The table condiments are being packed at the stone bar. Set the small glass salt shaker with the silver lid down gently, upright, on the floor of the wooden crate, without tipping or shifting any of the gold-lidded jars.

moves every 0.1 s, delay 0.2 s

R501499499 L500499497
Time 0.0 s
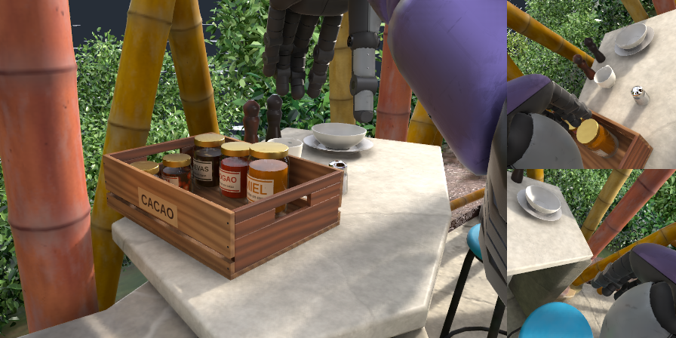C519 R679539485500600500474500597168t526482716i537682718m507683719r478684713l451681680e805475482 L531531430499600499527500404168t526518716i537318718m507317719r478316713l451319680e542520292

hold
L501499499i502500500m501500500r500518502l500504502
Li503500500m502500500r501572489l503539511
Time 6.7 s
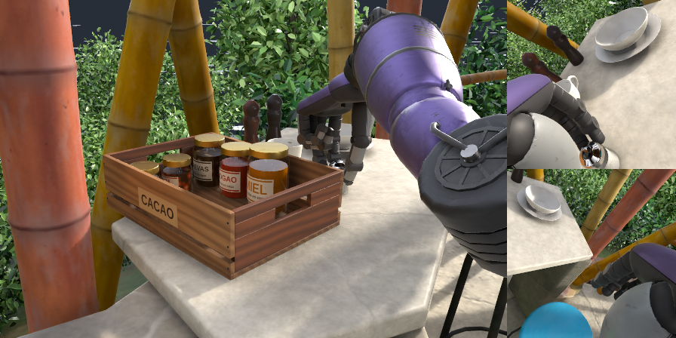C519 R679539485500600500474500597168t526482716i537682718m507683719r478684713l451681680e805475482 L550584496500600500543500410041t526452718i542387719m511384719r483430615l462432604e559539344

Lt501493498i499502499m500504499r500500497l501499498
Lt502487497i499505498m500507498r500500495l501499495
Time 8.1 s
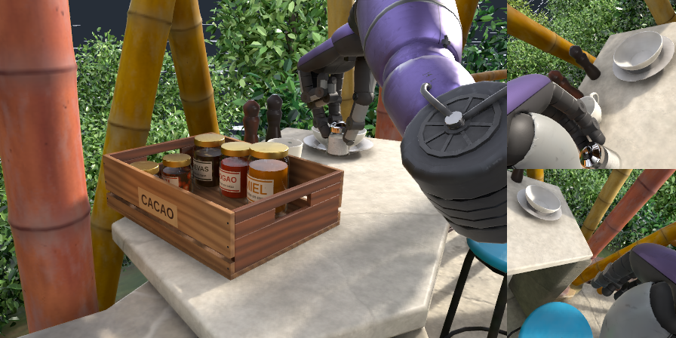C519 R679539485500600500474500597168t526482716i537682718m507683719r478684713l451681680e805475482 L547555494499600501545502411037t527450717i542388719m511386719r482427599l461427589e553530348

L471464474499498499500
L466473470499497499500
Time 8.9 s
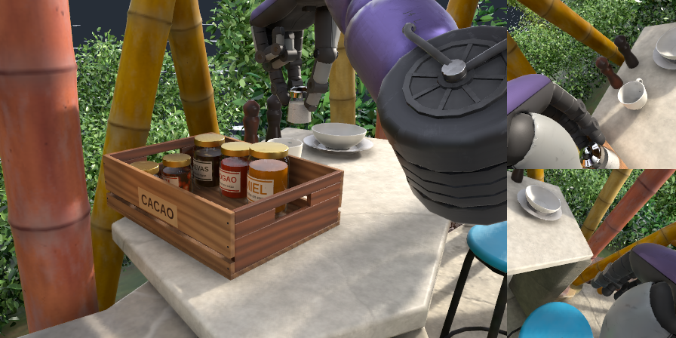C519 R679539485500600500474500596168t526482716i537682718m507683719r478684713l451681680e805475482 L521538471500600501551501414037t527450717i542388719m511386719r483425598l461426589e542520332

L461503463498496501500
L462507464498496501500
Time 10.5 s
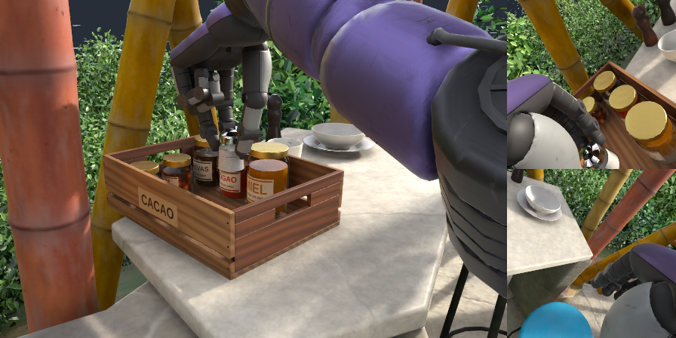C519 R679539485500600500474500597168t526482716i537682718m507683719r478684713l451681680e805475482 L490554445500600500558501418037t527450717i542388719m510386719r482425598l461426589e540519302

hold
hold
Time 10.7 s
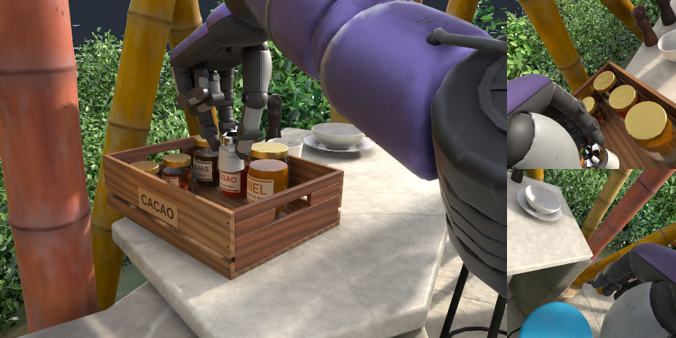C519 R679539485500600500474500597168t526482716i537682718m507683719r478684713l451681680e805475482 L491554445500600500558501418037t527450717i542388719m510386719r482425598l461426589e540519302

hold
L501506498
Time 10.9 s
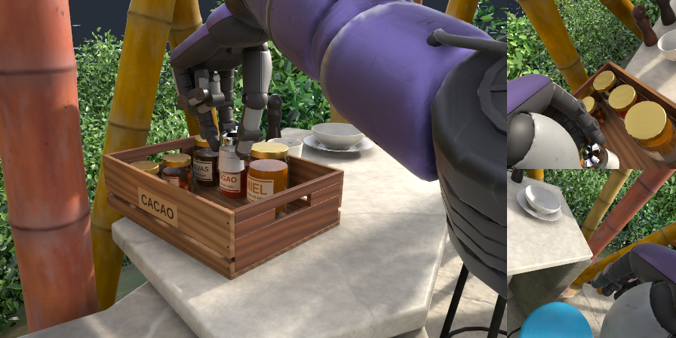C519 R679539485500600500474500597168t526482716i537682718m507683719r478684713l451681680e805475482 L491554445500600500558501418037t527450717i542388719m510386719r482425598l461426589e540519302

L501516498
L501527497
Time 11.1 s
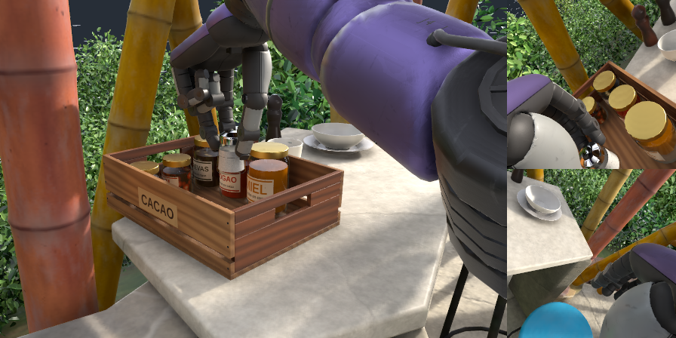C519 R679539485500600500474500597168t526482716i537682718m507683719r478684713l451681680e805475482 L491555445499600500558501418037t527450717i542388719m510386719r482425598l461426589e540519302

L500533497
L500534498500500500500
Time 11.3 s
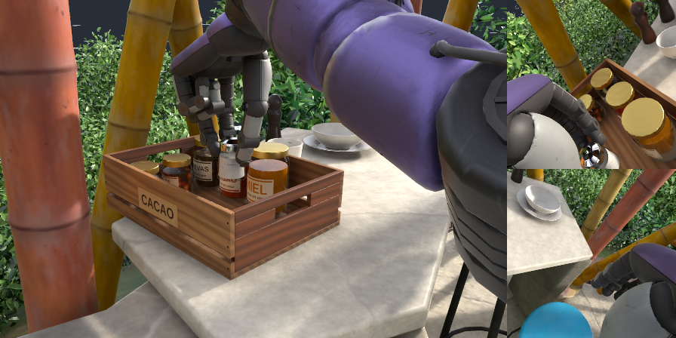C519 R679539485500600500474500597168t526482716i537682718m507683719r478684713l451681680e805475482 L491561445500600500558500418037t527450717i542388719m510386719r482425598l461426589e542521301

L500531498
L501526498
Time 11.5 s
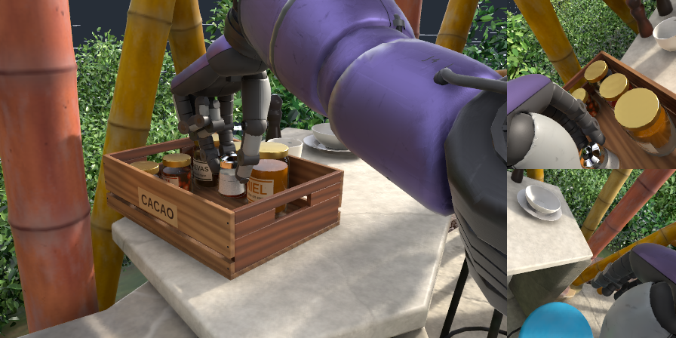C519 R679539485500600500474500597168t526482716i537682718m507683719r478684713l451681680e805475482 L491567444500600500558500418037t527450717i542388719m510386719r482425598l461426589e542523301

L501522497
L501515498
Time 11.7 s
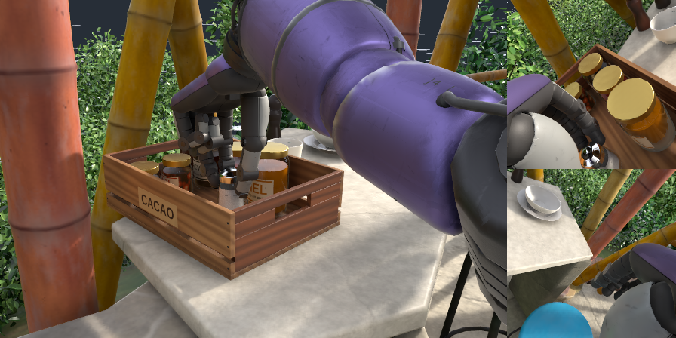C519 R679539485500600500474500597168t526482716i537682718m507683719r478684713l451681680e805475482 L490574444500600499558499418037t527450717i542388719m510386719r482425598l461426589e544525300

L501511498t500486497
L501507498
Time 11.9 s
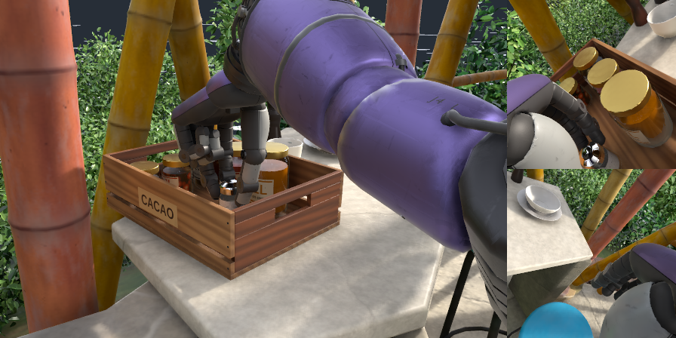C519 R679539485500600500474500597168t526482716i537682718m507683719r478684713l451681680e805475482 L490579444500600500558500418037t527450717i542388719m510386719r482425598l461426589e546528300

L501504498
L500502498
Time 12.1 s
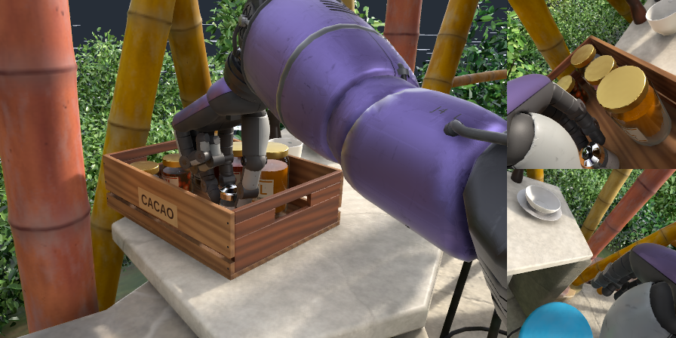C519 R679539485500600500474500597168t526482716i537682718m507683719r478684713l451681680e805475482 L491581445500600500558500418037t526450717i542388719m510386719r482425598l461426589e546529299

L500502498
hold
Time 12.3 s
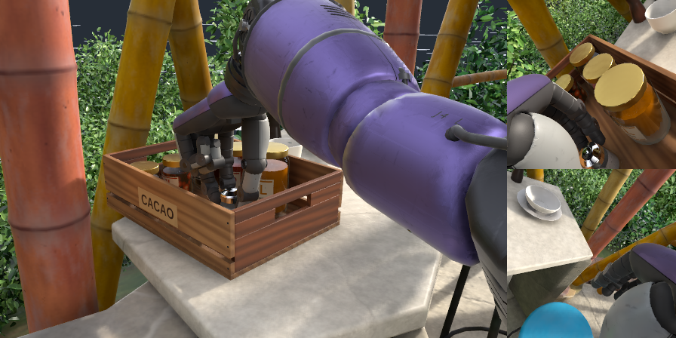C519 R679539485500600500474500597168t526482716i537682718m507683719r478684713l451681680e805475482 L491582445500600500558500418037t526450717i542388719m510386719r482425598l461426589e546529299

hold
Lt500490498i499505499m500505499
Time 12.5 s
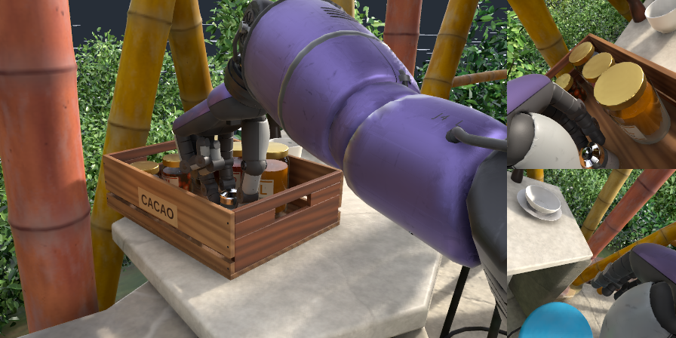C519 R679539485500600500474500597168t526482716i537682718m507683719r478684713l451681680e805475482 L491582445500600500558500418037t526450717i542388719m510386719r482425598l461426589e547529299

Lt500497499i500502499m500502499
Lt500501500i500499500m500499500l500500501
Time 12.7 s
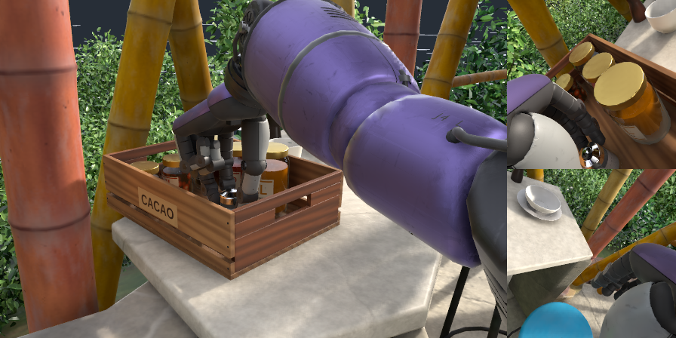C519 R679539485500600500474500597168t526482716i537682718m507683719r478684713l451681680e805475482 L490582445500600500558500418037t526451717i542388719m510386719r482425598l461426589e547529299

Lt500502500i500498500m500498500l500500501
Lt500503500i500497500m500497500l501500500
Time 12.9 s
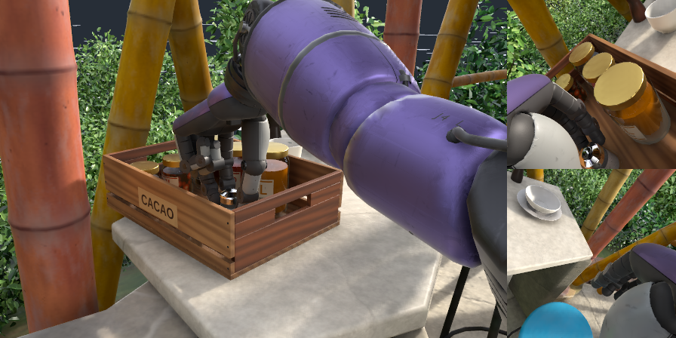C519 R679539485500600500474500597168t526482716i537682718m507683719r478684713l451681680e805475482 L491582445500600500558500418039t526452717i542387719m510385719r482425598l461426589e547529299

Lt500503500i500496500m500496500l501500500
Li500495500r500501502l501501501
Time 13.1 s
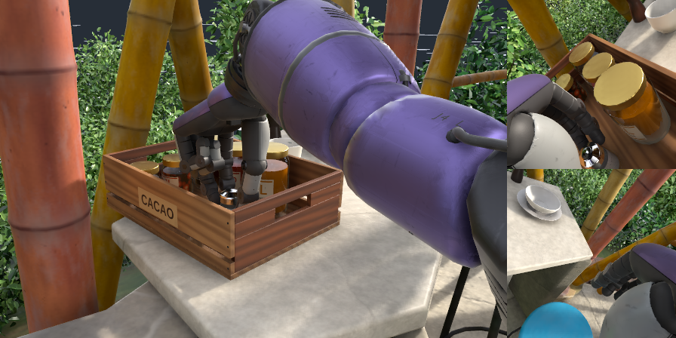C519 R679539485500600500474500597168t526482716i537682718m507683719r478684713l451681680e805475482 L491582445500600500558500418042t525453717i542386719m510384719r482425598l461426590e547529299

Lr500503507l501503506
Lt501504500i500495500m500497500r500502506l502504509
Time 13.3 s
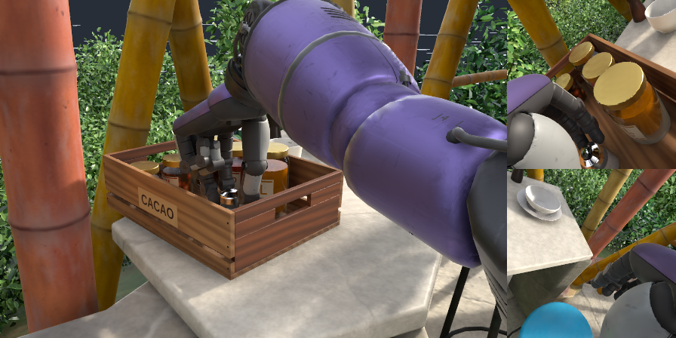C519 R679539485500600500474500597168t526482716i537682718m507683719r478684713l451681680e805475482 L491582445500600500558500418047t525455717i542383719m510381719r482425598l461427590e547529299

L500494498t501505500i500495500m501495500r501502511l500501506
L500488498l500499505
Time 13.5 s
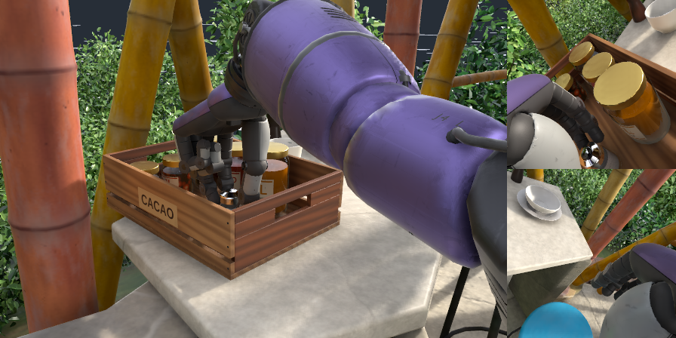C519 R679539485500600500474500597168t526482716i537682718m507683719r478684713l451681680e805475482 L491582444500600500558500418048t525455717i542381719m510381719r482427603l461429594e547529299

L501479498r500501508l501500503
L501472498l501500503
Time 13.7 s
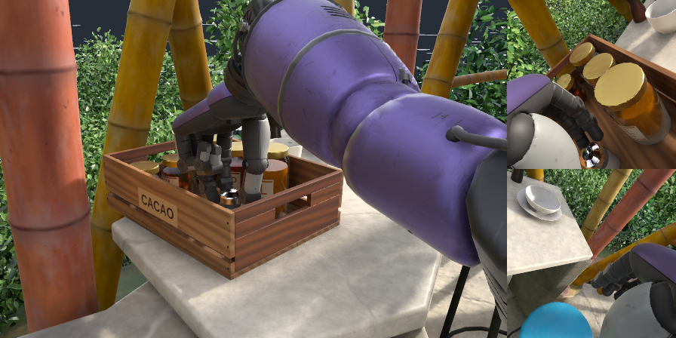C519 R679539485500600500474500597168t526482716i537682718m507683719r478684713l451681680e805475482 L490580445500600500558500418057t526459717i542377719m511376719r483429611l461429599e546529299

L501464498r499501503l501501502
L501458498t500505500i500496500m500496500l501501502
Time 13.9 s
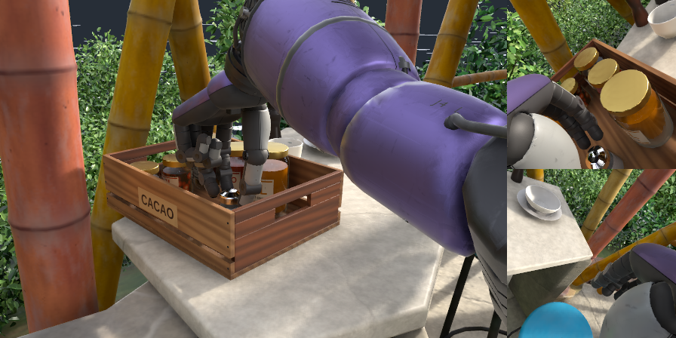C519 R679539485500600500474500597168t526482716i537682718m507683719r478684713l451681680e805475482 L490574444499600500558501418057t526460717i542376719m511376719r483429614l462430601e545527299

L500453498t500510500i500490500m500490500r500500501e487481521
L501452497l501501502e487480521
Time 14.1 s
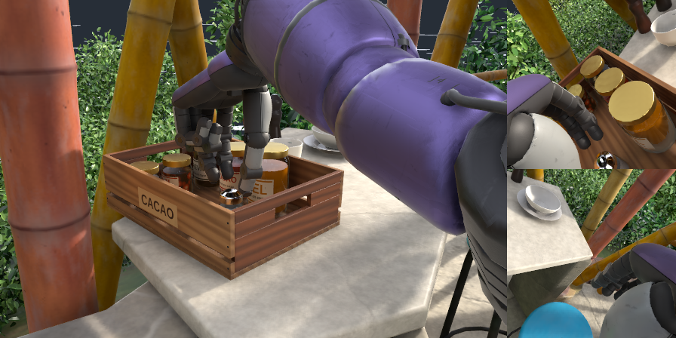C519 R679539485500600500474500597168t526482716i537682718m507683719r478684713l451681680e805475482 L491565444499600500558501418060t526461717i542375719m511375719r482430615l462430602e543523300

L503454493e489482518
L508458488
